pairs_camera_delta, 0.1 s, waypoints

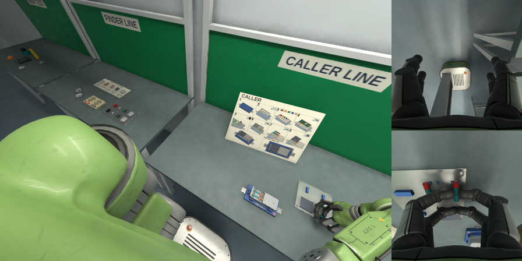R 557 384 638, -20 51 84, -53 66 -53, 5, tips 18 -11 131, 18 10 131, -18 7 131, -18 -7 131. L -492 203 673, 0 63 78, 61 -62 50, 126, tips 18 74 147, 18 -74 147, -18 -74 147, -18 74 147. Base. Camera 749, 0 -62 -78

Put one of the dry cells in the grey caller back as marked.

R: position x=+1 y=+0 z=+0 grip=-5 thumb thumb_x=+0 thumb_y=+5 thumb_z=-2 index index_x=+0 index_y=-7 index_z=-3 middle middle_x=+0 middle_y=-4 middle_z=-3 ring ring_x=+0 ring_y=+4 ring_z=-3 | L: position x=-1 y=+0 z=+0 | base forward=+0 left=+1 turn_left=+0.0
